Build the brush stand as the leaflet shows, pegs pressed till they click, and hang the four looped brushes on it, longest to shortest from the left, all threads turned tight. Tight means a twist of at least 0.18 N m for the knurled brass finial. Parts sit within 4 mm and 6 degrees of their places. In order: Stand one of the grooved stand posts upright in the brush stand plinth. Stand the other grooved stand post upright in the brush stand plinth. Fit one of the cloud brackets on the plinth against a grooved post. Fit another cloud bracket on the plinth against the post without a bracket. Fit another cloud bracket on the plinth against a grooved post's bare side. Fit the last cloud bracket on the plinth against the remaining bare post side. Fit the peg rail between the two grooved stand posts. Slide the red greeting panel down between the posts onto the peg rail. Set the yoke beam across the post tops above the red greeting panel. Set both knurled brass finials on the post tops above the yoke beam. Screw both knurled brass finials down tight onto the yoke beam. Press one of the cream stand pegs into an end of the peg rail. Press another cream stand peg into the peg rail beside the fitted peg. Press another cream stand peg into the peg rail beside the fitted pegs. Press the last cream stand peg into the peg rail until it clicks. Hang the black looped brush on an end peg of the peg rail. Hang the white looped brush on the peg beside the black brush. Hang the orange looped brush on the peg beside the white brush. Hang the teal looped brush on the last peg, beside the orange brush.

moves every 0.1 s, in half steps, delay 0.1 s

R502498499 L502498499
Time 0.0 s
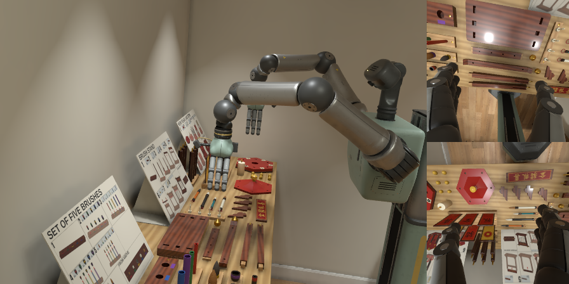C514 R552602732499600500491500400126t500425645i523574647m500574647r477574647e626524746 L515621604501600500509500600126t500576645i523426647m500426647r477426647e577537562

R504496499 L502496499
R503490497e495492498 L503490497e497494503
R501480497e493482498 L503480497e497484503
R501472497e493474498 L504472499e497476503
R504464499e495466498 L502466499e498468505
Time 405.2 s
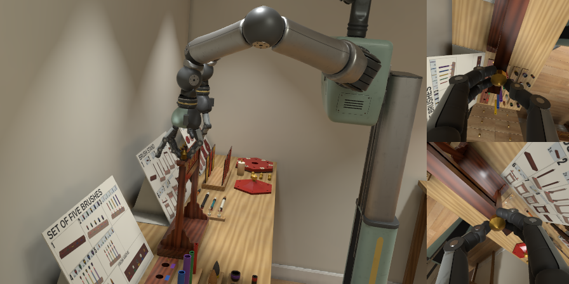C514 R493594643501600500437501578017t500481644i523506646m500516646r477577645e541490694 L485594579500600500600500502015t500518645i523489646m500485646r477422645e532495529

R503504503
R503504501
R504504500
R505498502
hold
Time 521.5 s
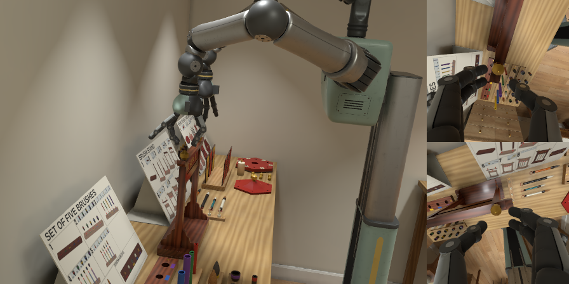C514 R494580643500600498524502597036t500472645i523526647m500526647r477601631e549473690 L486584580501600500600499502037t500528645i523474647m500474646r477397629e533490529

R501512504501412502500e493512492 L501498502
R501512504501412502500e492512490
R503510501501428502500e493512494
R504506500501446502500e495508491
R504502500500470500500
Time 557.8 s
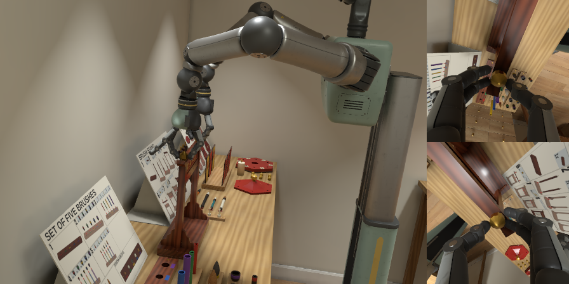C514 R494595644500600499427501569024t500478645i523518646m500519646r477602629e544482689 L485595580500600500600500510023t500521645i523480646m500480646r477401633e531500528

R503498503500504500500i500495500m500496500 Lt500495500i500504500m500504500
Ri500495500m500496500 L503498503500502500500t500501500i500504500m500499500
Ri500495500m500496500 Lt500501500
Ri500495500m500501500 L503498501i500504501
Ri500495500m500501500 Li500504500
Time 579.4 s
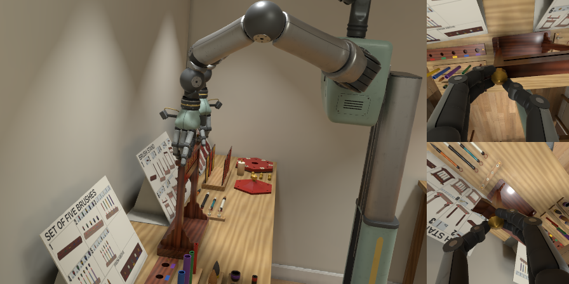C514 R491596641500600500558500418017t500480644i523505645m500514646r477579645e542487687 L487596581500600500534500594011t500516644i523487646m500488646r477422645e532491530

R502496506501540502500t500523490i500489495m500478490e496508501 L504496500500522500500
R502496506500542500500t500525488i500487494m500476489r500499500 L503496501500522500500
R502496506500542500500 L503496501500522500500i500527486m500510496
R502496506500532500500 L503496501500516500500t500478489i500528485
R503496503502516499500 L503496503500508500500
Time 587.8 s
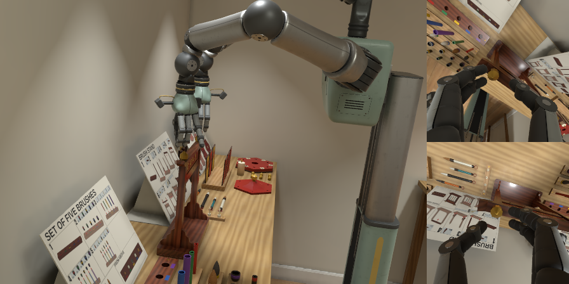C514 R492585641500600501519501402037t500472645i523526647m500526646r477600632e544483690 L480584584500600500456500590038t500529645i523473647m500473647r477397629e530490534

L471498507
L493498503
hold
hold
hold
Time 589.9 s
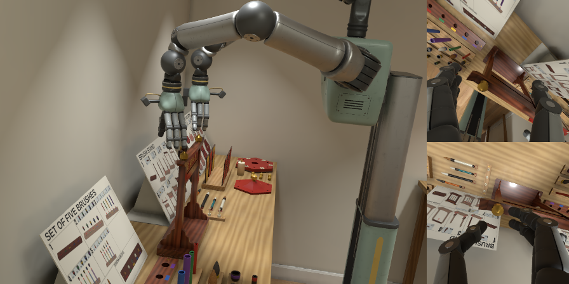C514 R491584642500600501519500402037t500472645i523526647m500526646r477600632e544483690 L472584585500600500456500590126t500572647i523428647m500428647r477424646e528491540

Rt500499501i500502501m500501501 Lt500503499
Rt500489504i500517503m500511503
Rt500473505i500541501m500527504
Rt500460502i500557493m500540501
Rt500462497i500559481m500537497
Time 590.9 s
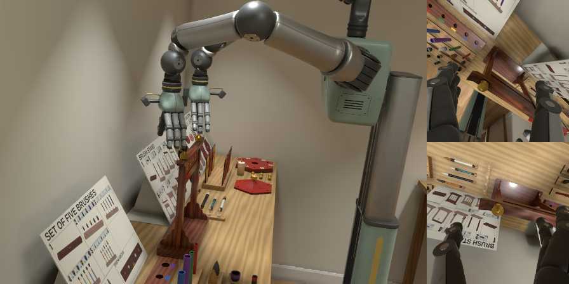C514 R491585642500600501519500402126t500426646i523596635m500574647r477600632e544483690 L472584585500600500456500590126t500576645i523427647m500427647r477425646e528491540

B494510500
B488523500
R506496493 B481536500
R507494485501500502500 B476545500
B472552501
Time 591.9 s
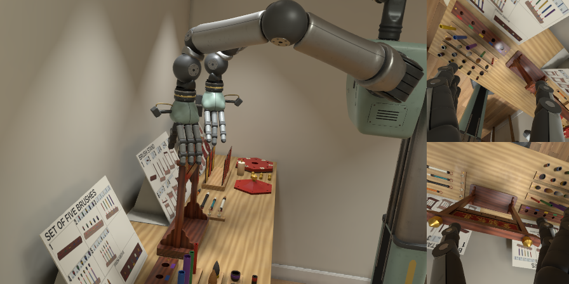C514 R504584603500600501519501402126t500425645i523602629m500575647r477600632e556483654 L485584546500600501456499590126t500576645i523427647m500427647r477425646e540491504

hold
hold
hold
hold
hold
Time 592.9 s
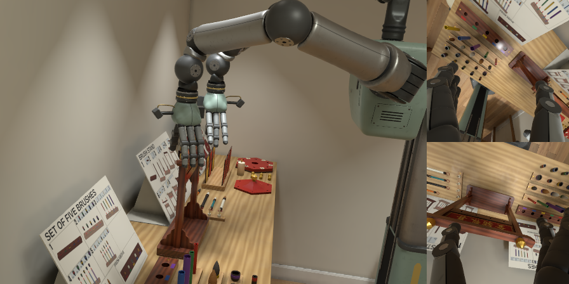C514 R505584601500600500519500402126t500425645i523602629m500575647r477600632e558483650 L486584544500600500456500590126t500576645i523427647m500427647r477425646e542491500

R507512512500498500500t500504500m500495500 L504498516501464502500t500496500i500504500m500504500r500505500
R511520517t500508500m500492500 L505498524501446502500t500492500i500507500m500507500r500508500e494502517
R510524522500498500500t500510500m500490500 L505498530501434502500t500490500i500509500m500510500r500510500e492498524
R510528526t500511499m500490499 L505496537501430502500t500490500i500510500m500510500r500511500e490506525
R509528529500498500500t500509499m500490499 L504498539503428501500t500491499i500511499m500511499r500511500e491504527
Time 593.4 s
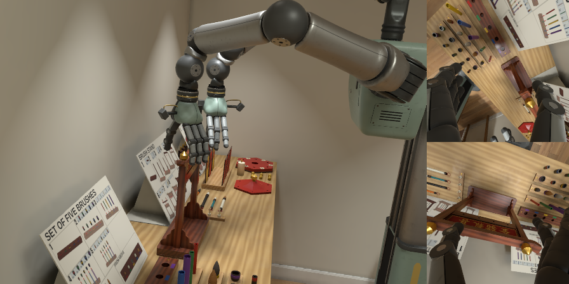C514 R506589605500600500520500402117t500432645i523602629m500566647r477602629e557485653 L486584549499600501426499568117t500569646i523434647m500434647r477433647e541491502

R510528526t500507500m500490500 L503500537503428501500t500493499i500511499m500510499r500511500e492500529
R509526524498498501500t500506500m500490500 L505498535501428502500t500494500i500511500m500510500r500511500e491504527
R511526524498498501500t500506500m500489500 L505498535503428501500t500494500i500510500m500510500r500511500e491506527
R510526526500496500500t500507500m500489499 L505498535503428503500t500493500i500511500m500511500r500512500e494500528
R509526524t500508500m500489494 L504496533503430503500t500492500i500512500m500512500r500512500e493504526
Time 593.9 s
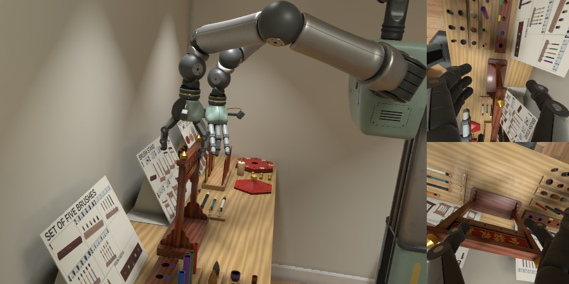C514 R507597611500600500522500402091t500442645i523602629m500551647r477602629e556489659 L486584559497600501400497506092t500559645i523450647m500449647r477450647e539492508

R510528526t500508500m500489490 L505498535503426501500t500491499i500512500m500512500r500512500e494504528
R509528524501498502500t500508499m500489486 L505500535504428500500t500490499i500512500m500512500r500512500e493502533
R509528524t500509497m500489489 L503498535505428502500t500490500i500512500m500512500r500512500e492508529
R509526524500498500500t500509493m500490493e497526520 L503498535505428502500t500490500i500506500m500510500r500505500e494506528
R509526524t500509490m500490497e497534525 L504502533504428500500t500490500i500505500m500505500r500505500e493502533
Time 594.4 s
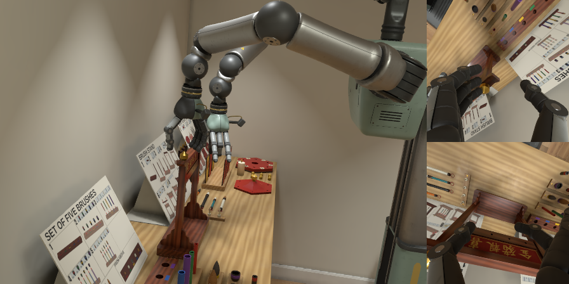C514 R509605618499600500524500403062t500453644i523602629m500533633r477602629e556492663 L486584568495600501418497442064t500547645i523467647m500466647r477467647e537492514

R508528527500498500500t500509488m500490499 L505504535504428500500t500489500i500504500m500504500r500504500e492510531
R509526524500496500500t500509489m500490500 L505506535505428502500t500488500e492516529
R509526524t500509493m500495500 L504508533505430502500t500498500i500502500r500502500e494510530
R508528522498498501500t500508497m500495500e500530522 L504508533507428502500t500490498i500507499m500507499r500507499e495510532
R508526522t500507499m500496500e501538525 L506508532507428502500t500498500i500501500m500501500r500501500e492516531
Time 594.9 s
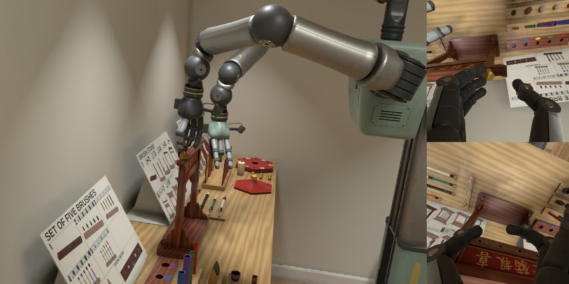C514 R510612625500600500526500403034t500468630i523602629m500519631r477602629e556498669 L486586577493600501473499404044t500534645i523473647m500473647r477473647e536493521

R509528524500498500500t500506500e501534521 L506510534506428500500t500495500m500499500e494512534
R507526525t500507500 L505510535507428502500t500494500i500501500m500501500r500501500e494512536
R509528524500498500500 L503510535507428502500t500498500i500498500m500498500r500498500e495520532
R508526522501496502500t500505500 L504510533507428502500e496518534
R508526522t500504500 L504510533507428502500e498512535
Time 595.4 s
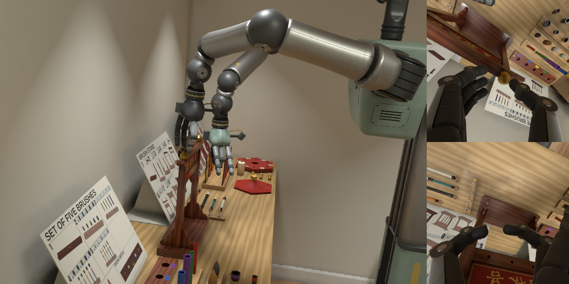C514 R512620631500600500528500404021t500477629i523602629m500515631r477602629e557505675 L486589587491600501539505408036t500528645i523475646m500475646r477475646e535497528

R509528524500498500500t500504500 L504508533509428501500e498516533
R511528524t500500499m500499500e504530516 L503508531509430501500e499514530
R508526522500498500500t500502499i500498501m500496498r500498502e506536521 L504510533509428501500e499514532
R508526522t500501500i500500499m500501500r500501500 L504510533509428501500e499518537
R508526522500498500500t500501500i500501500m500499500 L504508526507442502500
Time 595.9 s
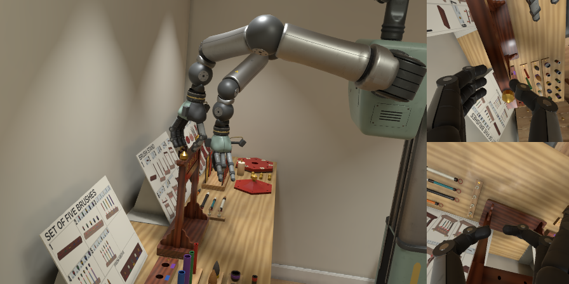C514 R514628638500600500530500405017t500480628i523602630m500514630r477602629e558511680 L486592596489599502587510453038t500529645i523473646m500473646r477473647e534499536

R508528522500498500500t500502501m500502501 L504504518505456502500
R507528523501496502500t500502500e506530515 L505502509503476501500
R508526522e510538520
R508526522500498500500
R508526522 L501498497500500500500
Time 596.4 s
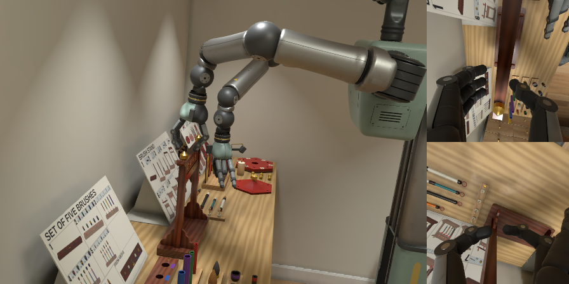C514 R515636644500600500532500405015t500482629i523603629m500515631r477602630e560518685 L486593600488599501598512485038t500529645i523473646m500473646r477473647e534503540

R508528522500498500500
R508526522
R508528522500498500500
R508528522500498500500
R508526522499496503500e509530514
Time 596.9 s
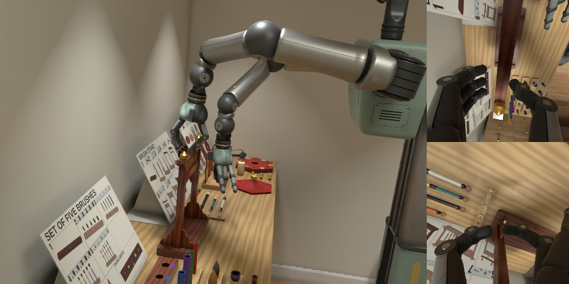C514 R517644651500600500534500406015t500483629i523603629m500515631r477602630e561523688 L486593600488599501598512485038t500529645i523473646m500473646r477473647e534502540

R508526521e512530515 L504498499
R510528520500498500500e506528504
R507532519
R505544513
R505556509
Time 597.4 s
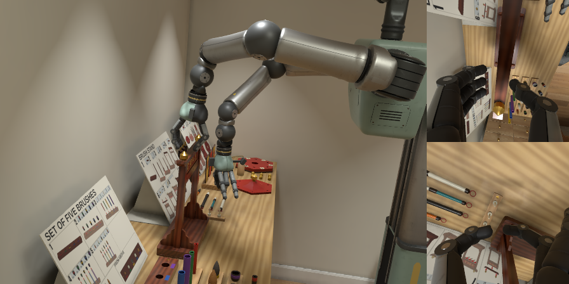C514 R519652657500600500536500407015t500483629i523603629m500515631r477602630e564529691 L486593601488599501598512485038t500529645i523473646m500473646r477473647e534502540

R503552503
R502540499
R501518497
R504504499
hold
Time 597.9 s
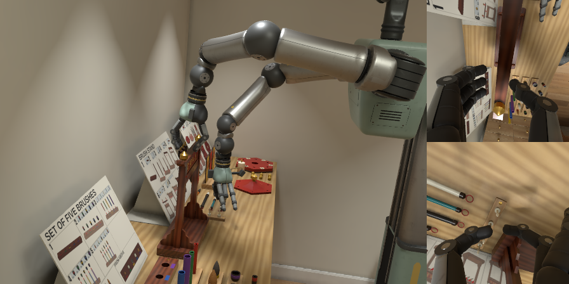C514 R519664658500600500536500407015t500483629i523603629m500515631r477602630e564538687 L486593601488599501598512485038t500529645i523473646m500473646r477473647e534502540

hold
hold
hold
R500496496 L504498494
R502496493 L505498492
L503498492
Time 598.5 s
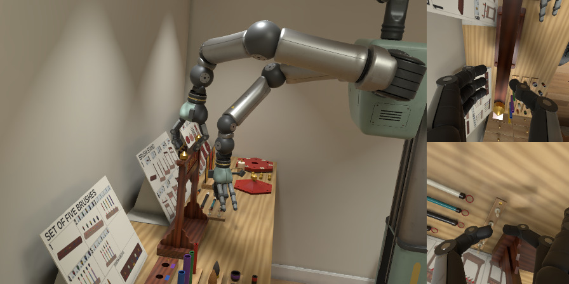C514 R519664658500600500536500407015t500483629i523603629m500515631r477602630e564538687 L486593600488599501598512485038t500529645i523473646m500473646r477473647e534502540

hold
R503498497
hold
hold
R505512502500498500500
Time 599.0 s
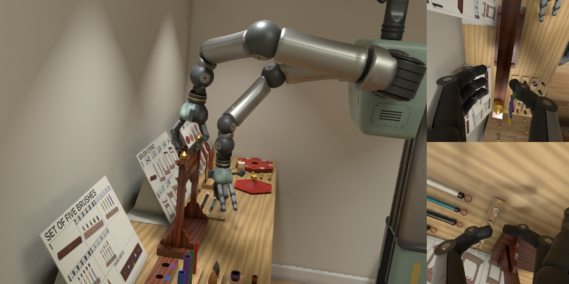C514 R519664657500600500536500407015t500483629i523603629m500515631r477602630e564538687 L486593600488599501598512485038t500529645i523473646m500473646r477473647e534502539

R510528505
R510540505
R504542500
R502542499
R502540499
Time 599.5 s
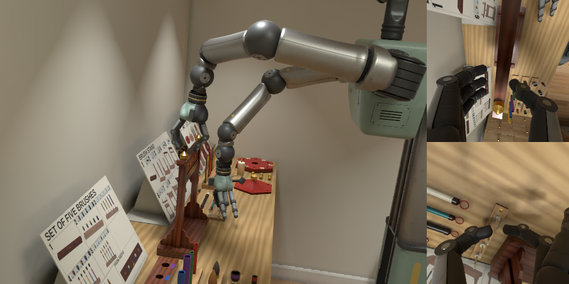C514 R520673658500600500537499407015t500483629i523603629m500515631r477602630e564543685 L486593600488599501598512485038t500529645i523473646m500473646r477473647e534502539

R504528499e504534483
hold
hold
Rt500501500m500499500r500501499
Rt500504500m500495500
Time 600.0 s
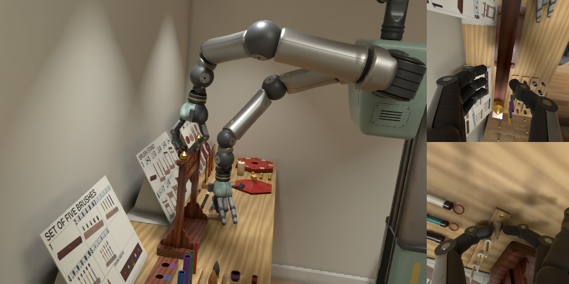C514 R520678658500600500537500407015t500483629i523603629m500515631r477602630e565549682 L486593600488599501598512485038t500529645i523473646m500473646r477473647e534502539

Rt500505500
Rm500495500
Rt500504500m500495500
Rt500504500m500495500
Rm500495500
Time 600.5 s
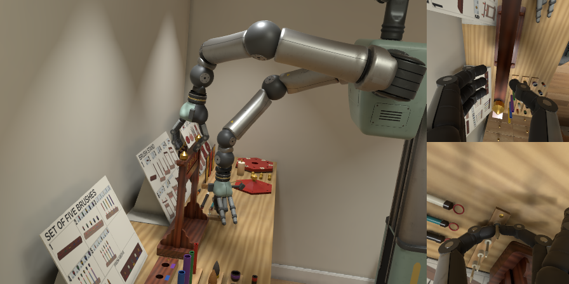C514 R520678658500600500537500407004t500488629i523603629m500509631r477601630e565549682 L486593600488599501598512485038t500529645i523473646m500473646r477473647e534502539

Rt500500499m500498499
Rt500501498i500497503m500495496r500499500
Rt500504496i500494505m500492494r500496503
Rr500493505
Rt500505497i500494505m500492496r500494505
Rt500505498i500494505r500496503
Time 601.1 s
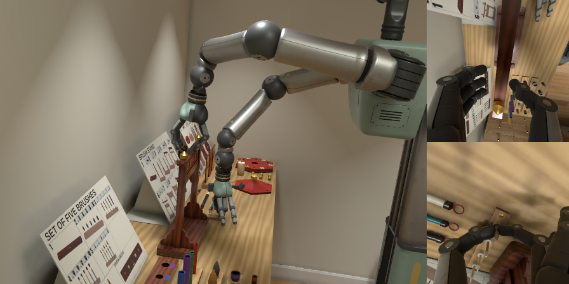C514 R520678658500600500537500407000t500489628i523598633m500507630r477594636e565549682 L486593600488599501598512485038t500529645i523473646m500473646r477473647e534502539

Ri500493505r500498501
Ri500493505
Ri500494504r500499500
R502492499i500493504 L506498500
R502484499 L511498502
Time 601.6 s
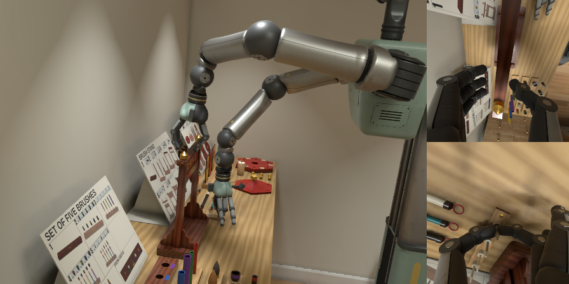C514 R520678658500600500537500407000t500489628i523590639m500507630r477586642e565549682 L486593600488599501598512485038t500529645i523473646m500473646r477473647e534502539

R502464499 L511498502
R500444496503498501500i500496502
R495432470510492515500i500496502
R487426438520486535500
R485426414527482550500i500497501r500505497
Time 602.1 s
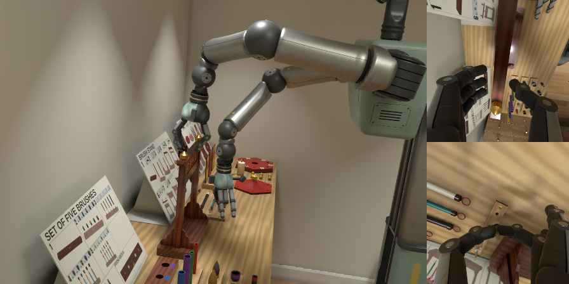C514 R520667656495600503539504408000t500489628i523582643m500507630r477584643e565541687 L488593600488599501598512485038t500529645i523473646m500473646r477473647e534502539

R480428403532480556500e464476445
R480432401533478558500i500497501e459492413
R477434400533476560500
R477436404533478558500
R475436400533478560500
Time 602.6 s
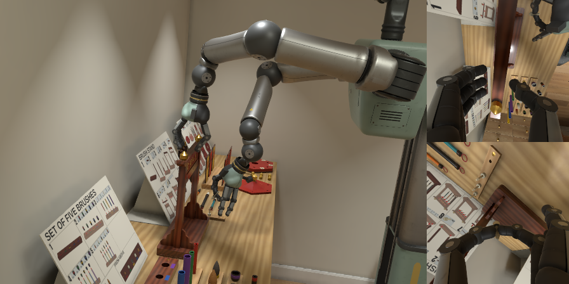C514 R513648632446581522542549424000t500489628i523578645m500507630r477588640e557536672 L488593600488599501598512485038t500529645i523473646m500473646r477473647e534502539

R474434398534478562500e517606404
R474436398533476560500e539620440
R478440408533478558500e531580446
R479440412533480560500e509526422
R482448424529482553500e498496411
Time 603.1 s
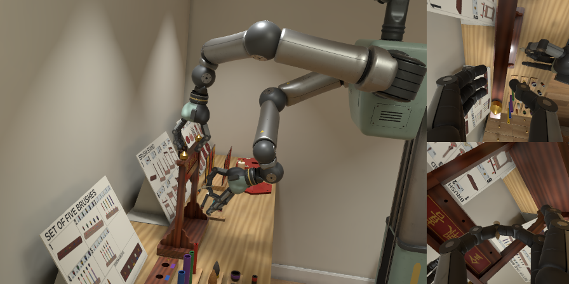C514 R505630605409533523519585450000t500489628i523578645m500507630r477589640e561559651 L488593600488599501598512485038t500529645i523473646m500473646r477473647e534503539

R484458440523484543500
R489474466514490525500
R498488488
hold
R504500505
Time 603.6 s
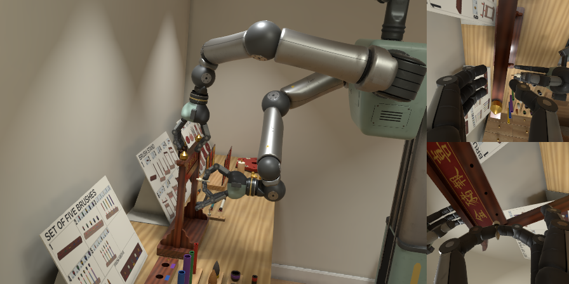C514 R501620591401500515495594466000t500489628i523578645m500507630r477589640e561558636 L488593600488599502598512485038t500529645i523473646m500473646r477473647e534502539

hold
hold
hold
R504500500 L503498501
R505500502
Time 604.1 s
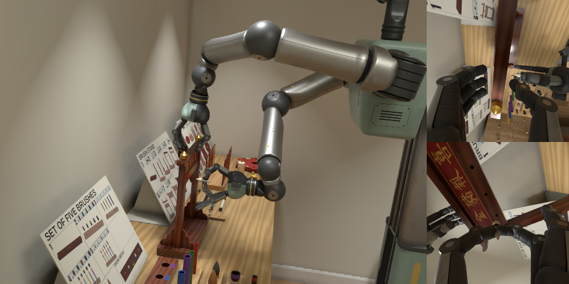C514 R501620591401500515495594466000t500489628i523578645m500507630r477589640e561558636 L488593600488599501598512485038t500529645i523473646m500473646r477473647e534502539

R503500503
hold
hold
R498496501 L504514494
R490496502500500496500 L503530490502502499500
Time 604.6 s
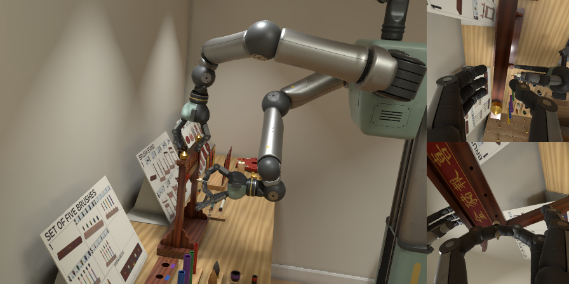C514 R501620591401500515495594466000t500489628i523578645m500507630r477589640e561559636 L488593600488599501598512485038t500529645i523473646m500473646r477473647e534502539

R483496500500498494500 L501536491
R478496500500498494500 L500534496t500499500i500501500m500501500r500502500
R481496501498498494500 L504520499t500496500i500505500m500505500r500505500
R489498504498500494500 L504506500
R497496503 Lt500496500m500505500r500505500
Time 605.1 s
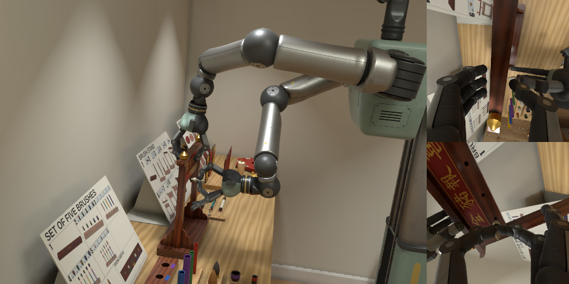C514 R496620591401505513500594466000t500489628i523578645m500507630r477589640e559553634 L488602599489599502598512484036t500528645i523474646m500474646r477475647e533507538

Lt500496500i500505500m500505500r500505500
Lt500496500m500505500r500505500
Lt500496500i500504500m500505500r500505500
Lt500496500i500505500m500505500r500505500
Lt500501500m500500499r500499500
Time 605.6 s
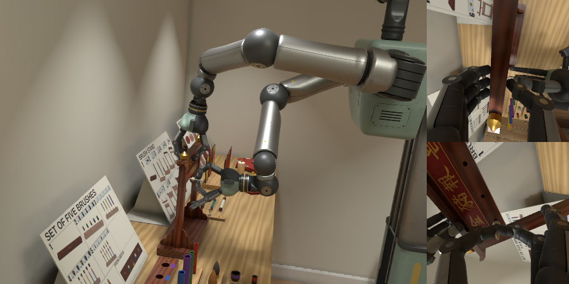C514 R495620592401506514501594465000t500489628i523578645m500507630r477589640e558552633 L488601599488599502598512484024t500523645i523481646m500481647r477481647e533507538

Lt500499500i500499500m500501500r500501500
Lt500489496i500504498m500505498r500506498
Lt500479492i500509497m500511497r500512496
R504496500 Lt500473487i500514495m500515495r500515494
Lt500474488r500515494
hold
Li500514495
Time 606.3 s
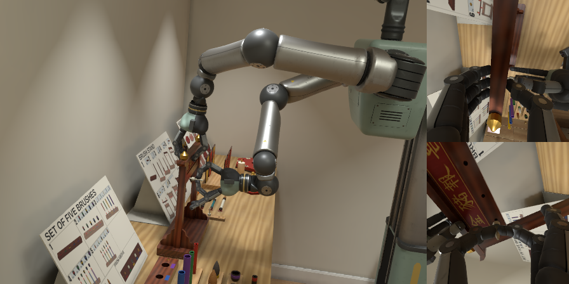C514 R495620592401506514501594465000t500489628i523578645m500507630r477589640e558552634 L488602599488599502598512484020t500521644i523483646m500483646r477483646e533507538

hold
R502498499
R500498500
R496498501
R494498502
R494496502
R493496503
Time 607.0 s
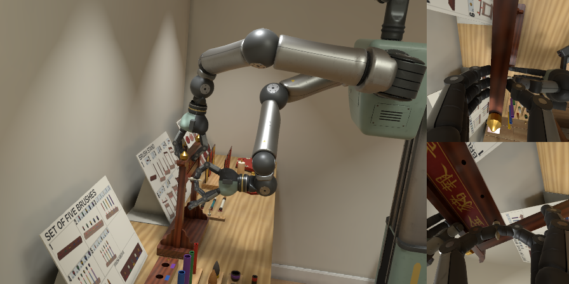C514 R494620592401506514501594465000t500489628i523578645m500507630r477589640e558551633 L488602599488599502598512484020t500521644i523483646m500483646r477483646e533507538

R493498503 L504498500
R493498503 L506498500
R493498503
R491498504 L508498499
R489498504500500500500 L510498498
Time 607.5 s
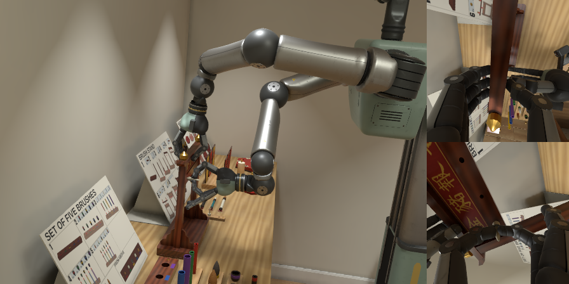C514 R492620592401506513501594465000t500489628i523578645m500507630r477589640e558550631 L488602599488599503598512484020t500520644i523482646m500482647r477482647e533508537

R488498507
R489498506 L510498498t500476489m500516494r500516494
hold
R499498503 L508498499
R503498501 L506498500
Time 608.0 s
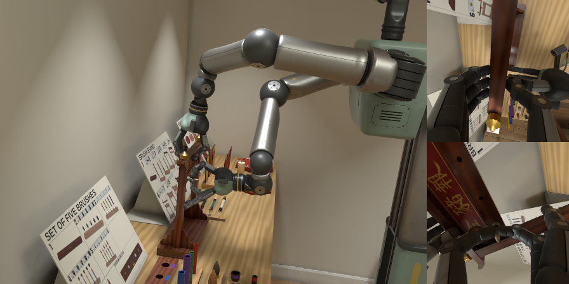C514 R490620592401506513501594465000t500489628i523578645m500506629r477589640e558548630 L488602599488599503598513484020t500520644i523482646m500482647r477482647e533507537

R506498500e497496508 L504498500
R509496501e497498508 L503498501
R511496500
R513498499 L502498499
Rm500491495
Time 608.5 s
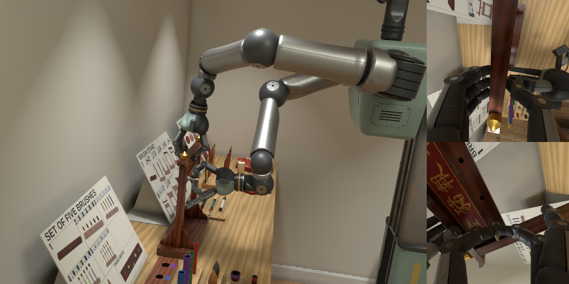C514 R491620592401506513501594465000t500489629i523578645m500506630r477589640e557549632 L488602599488599502598512484020t500520644i523482646m500483646r477483646e533507537

R508498499 L500498500
hold
hold
R503498501
Rt500506497
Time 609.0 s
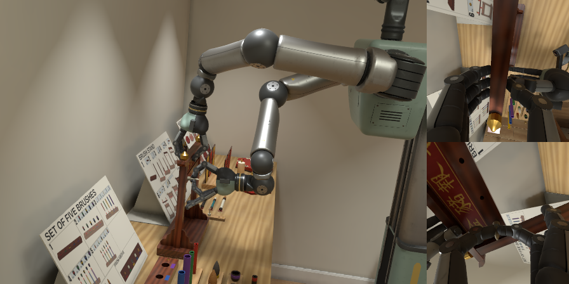C514 R492620592401506514501594465000t500488629i523578645m500506630r477589640e557549632 L488602599489599502598512484020t500521644i523483646m500483646r477483646e533508537

hold
hold
R503498501
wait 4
Rt500503499m500496498
Rt500499500m500499500
Rm500501500
hold
Rt500499499m500501499
